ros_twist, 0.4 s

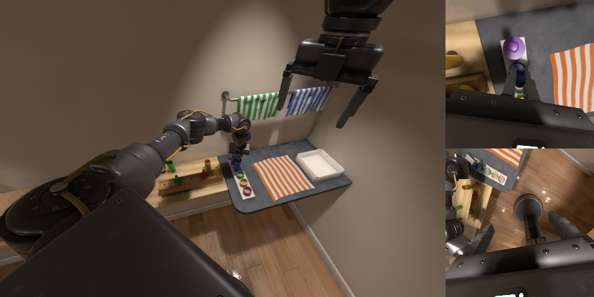R 454 56 618, 0 0 -100, 0 -100 0, 110. L 677 317 126, 23 12 -97, 47 -88 0, 15. Base. Head 35 44. Camera 118 47 779, 60 41 -69, 57 -82 0

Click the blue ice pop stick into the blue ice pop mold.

right_twist: {linear: {x: 0.000, y: 0.000, z: 0.000}, angular: {x: 0.00, y: 0.00, z: 0.00}}
right_gripper: {position: 0.110}
left_twist: {linear: {x: 0.000, y: -0.001, z: -0.011}, angular: {x: 0.00, y: 0.00, z: 0.00}}
left_gripper: {position: 0.000}
cmd_vel: {linear: {x: 0.000, y: 0.000}, angular: {z: 0.000}}
head: {pan: 0.00, tilt: 0.00}
